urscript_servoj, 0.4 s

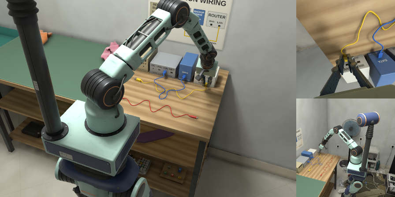R joints 25 55 -1 84 30 20 -52, 662 -258 62, 42 -3 -90, 2 100 -2, 14. Torso joints 406. Base. Camera -594 -387 917, 74 27 -62, 36 -93 2
servoj([0.4415, 0.9643, -0.0163, 1.4629, 0.5277, 0.3464, -0.9013])
rq_move(230)
set_torso([0.406])
set_base([0.000, 0.000, 0.0000])

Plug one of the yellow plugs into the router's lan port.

servoj([0.4370, 0.9873, -0.0166, 1.4359, 0.5257, 0.3504, -0.8994])
rq_move(255)
set_base([0.000, 0.000, -0.0002])
